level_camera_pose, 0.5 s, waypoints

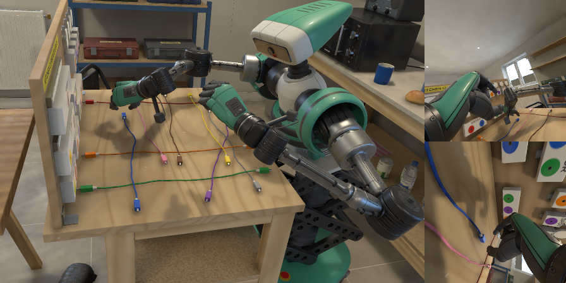R -242 527 1096, -21 67 72, -96 0 -29, 18, tips 15 24 124, 15 69 125, 6 44 74, -10 40 66, -21 39 60. L 27 365 852, -48 38 79, 46 88 -14, 18, tips 15 -24 124, 15 -70 126, 6 -44 75, -10 -40 66, -21 -39 60. Base. Camera 569, 4 50 87, 100 -9 0
R440632524479567572404500471018t500500500i500500500m500500500r500500500l500500500 L507591463452538579546588486018t500500500i500500500m500500500r500500500l500500500 B500500500

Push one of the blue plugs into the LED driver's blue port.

Rl500500499 L485572460446531578563576514018i499500500l500500501
